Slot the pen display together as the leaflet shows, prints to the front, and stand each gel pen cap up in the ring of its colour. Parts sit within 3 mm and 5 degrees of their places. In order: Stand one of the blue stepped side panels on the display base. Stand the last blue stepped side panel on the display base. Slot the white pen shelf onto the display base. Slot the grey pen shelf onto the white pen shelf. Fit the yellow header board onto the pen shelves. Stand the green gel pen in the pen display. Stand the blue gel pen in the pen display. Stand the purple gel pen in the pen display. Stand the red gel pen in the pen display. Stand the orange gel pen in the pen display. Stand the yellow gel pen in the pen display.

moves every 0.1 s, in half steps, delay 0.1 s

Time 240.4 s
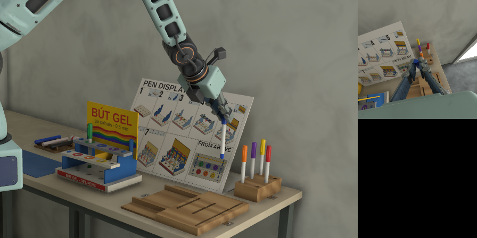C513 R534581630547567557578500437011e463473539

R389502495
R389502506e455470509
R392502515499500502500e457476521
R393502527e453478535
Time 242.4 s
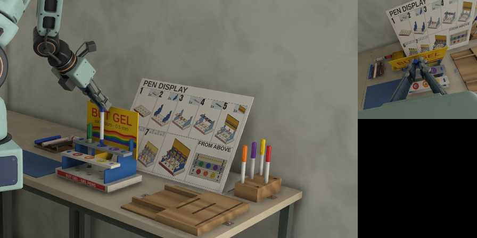C513 R451585668546568557578501437011e433468575

hold
R501508498
R501516498498500499500
R500520500
R500522500
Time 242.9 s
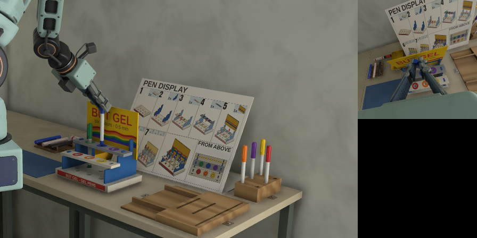C513 R451586668546568557578500437011e434469576

R500534500
R500548500
R500554500
R500554500
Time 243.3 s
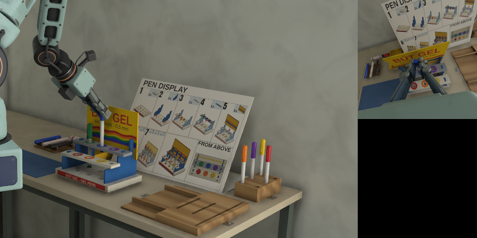C513 R451592668546568557578500437011e437473580

R500554500
R500552500
R500542500
R500534500
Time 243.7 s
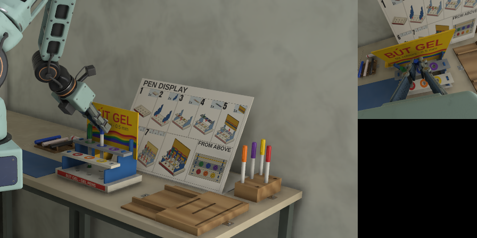C513 R451602668546568557578500437011e441481586

R500528500
R500524500
hold
R500506500
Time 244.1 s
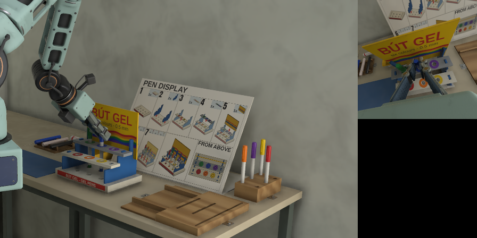C513 R451607668546568557578500437011e442485589

hold
hold
R500500500500500500500
hold
